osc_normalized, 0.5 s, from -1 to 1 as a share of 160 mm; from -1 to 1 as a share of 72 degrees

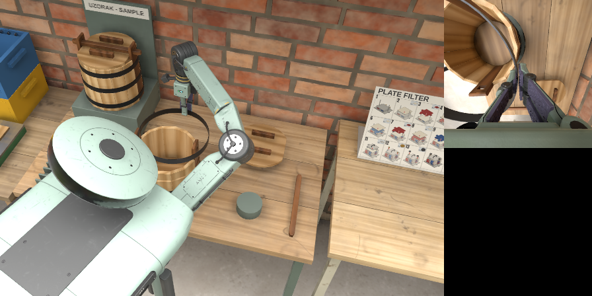R 657 188 322, -4 0 -100, 96 27 -4, 3. Base. Camera -245 -530 1423, 56 35 -75, 55 -83 3

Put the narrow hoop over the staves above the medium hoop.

[-0.047, 0.183, -0.005, -0.002, 0.002, 0.020, 1.00, 0.000, 0.000, 0.000]
